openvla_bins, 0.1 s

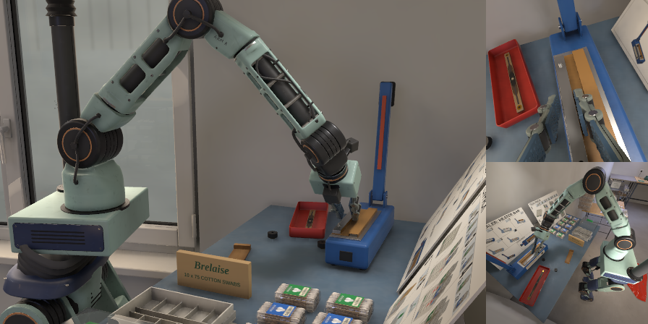R 245 116 1243, 32 55 78, 90 8 -42, 24. Base. Camera 463, -1 -98 -20

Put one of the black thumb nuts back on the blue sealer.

128 126 128 128 128 128 59 128 128 128
